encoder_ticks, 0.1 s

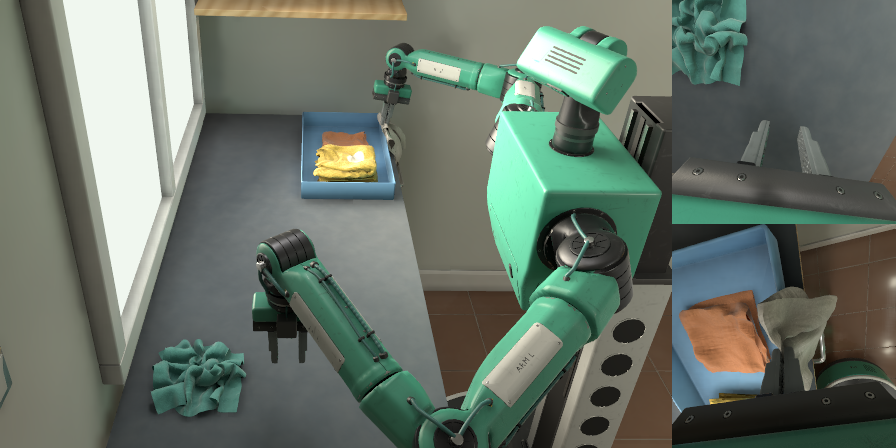R joints 109 111 -105 80 -93 85 -120, 295 -834 871, 14 1 -99, -99 1 -14, 3. L joints 69 46 -57 106 81 -111 -36, 567 255 940, -1 1 -100, -100 0 1, 35. Torso joints 556. Base. Camera 542 1113 1782, -5 -83 -55, -100 3 3
3292,3313,855,2960,992,3014,682,3,2838,2569,1396,3249,2965,784,1642,35,556,0,0,2048

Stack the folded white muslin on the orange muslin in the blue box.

3272,3241,817,2910,1009,3000,704,4,2838,2569,1396,3250,2966,784,1642,35,556,0,0,2048
